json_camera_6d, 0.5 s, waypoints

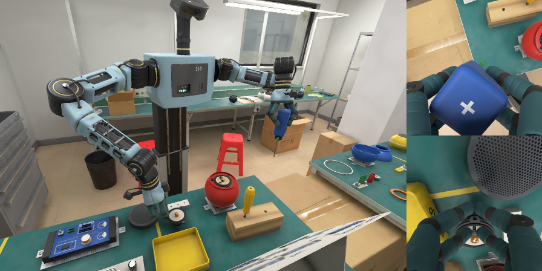R -149 273 693, 16 87 47, -22 -43 88, 0, tips 19 -7 131, 19 7 130, -19 10 131, -19 -11 131. L 314 -52 794, 1 99 17, -100 3 -9, 30, tips 20 21 129, 19 -25 131, -19 -15 128, -19 12 127. Base. Camera 614, 4 -90 -43
{"right": {"position": [-0.149, 0.273, 0.693], "rotation": [-0.963, 0.239, -0.124, -0.219, -0.430, 0.876], "gripper": 0.000, "thumb": [0.019, -0.007, 0.131], "index": [0.019, 0.007, 0.130], "middle": [-0.019, 0.010, 0.131], "ring": [-0.019, -0.011, 0.131]}, "left": {"position": [0.314, -0.052, 0.794], "rotation": [0.097, 0.166, -0.981, -0.995, 0.030, -0.094], "gripper": 0.030, "thumb": [0.020, 0.021, 0.129], "index": [0.019, -0.025, 0.131], "middle": [-0.019, -0.015, 0.128], "ring": [-0.019, 0.012, 0.127]}, "base": [0.000, 0.000, 0.000]}

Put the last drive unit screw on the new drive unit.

{"right": {"position": [-0.152, 0.278, 0.694], "rotation": [-0.923, 0.376, -0.084, -0.255, -0.434, 0.864], "gripper": 0.000, "thumb": [0.019, -0.005, 0.129], "index": [0.019, 0.005, 0.129], "middle": [-0.019, 0.006, 0.129], "ring": [-0.019, -0.005, 0.129]}, "left": {"position": [0.314, -0.053, 0.795], "rotation": [0.098, 0.158, -0.983, -0.995, 0.029, -0.094], "gripper": 0.015, "thumb": [0.018, -0.001, 0.120], "index": [0.020, 0.012, 0.113], "middle": [-0.018, 0.012, 0.112], "ring": [-0.018, -0.011, 0.114]}, "base": [0.000, 0.000, 0.000]}
